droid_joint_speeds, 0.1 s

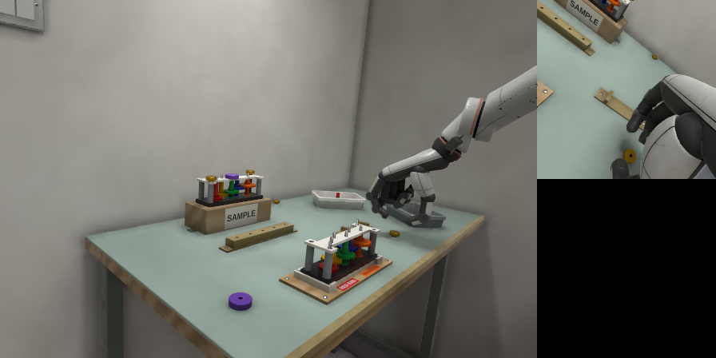R joints 4 9 104 23 52 -78, 636 69 850, -1 1 -100, 78 63 0, 27, tips 23 30 159, 24 95 157, 8 61 105, -14 57 94, -30 56 84. Torso joints 302. Base. Camera -83 515 1065, 97 -16 -17, -15 -99 7

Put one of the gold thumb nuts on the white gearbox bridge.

[0.13, 0.22, -0.18, 0.07, -0.02, -0.14, 0.84, -0.020, -0.071, 0.022, -0.006, -0.011, -0.010, 0.000, 0.000, 0.000, 0.000, -0.001, -0.009, 0.000, 0.000, 0.000, 0.000, 0.000, 0.000, 0.00]
